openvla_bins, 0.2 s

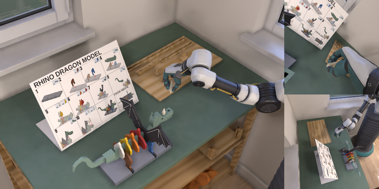R 120 -29 1466, -5 73 69, -70 -51 49, 10, tips 15 34 124, 24 58 125, 7 61 126, -10 41 63, -22 39 57. Base. Camera 1152, 3 -72 -70

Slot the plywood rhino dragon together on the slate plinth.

128 129 122 128 128 128 0 128 128 128 128 128 128 128 128 128 128 128 128 128 128 128 128 128 128
